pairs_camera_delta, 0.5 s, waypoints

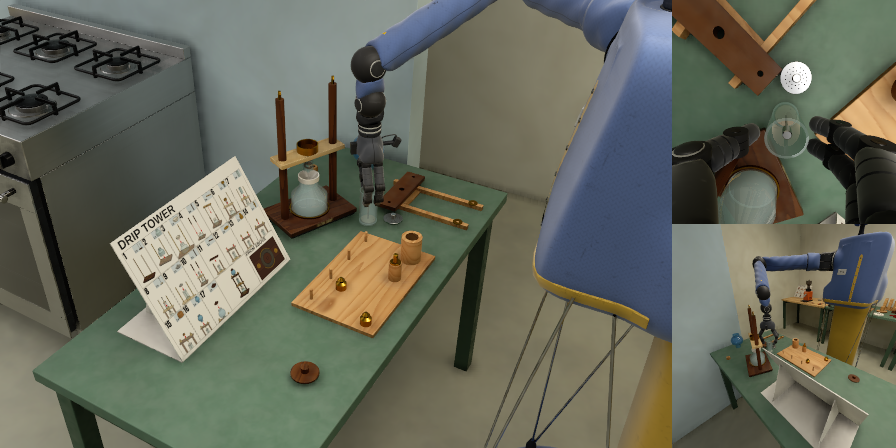R 87 -88 1956, 1 82 57, 19 56 -81, 59, tips 0 -41 177, 15 40 178, -15 40 178. Base. Camera 1136, 0 -82 -57

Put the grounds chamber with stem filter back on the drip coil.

grip=-18 thumb thumb_x=+0 thumb_y=+9 thumb_z=+0 index index_x=+0 index_y=-10 index_z=+0 middle middle_x=+0 middle_y=-10 middle_z=+0
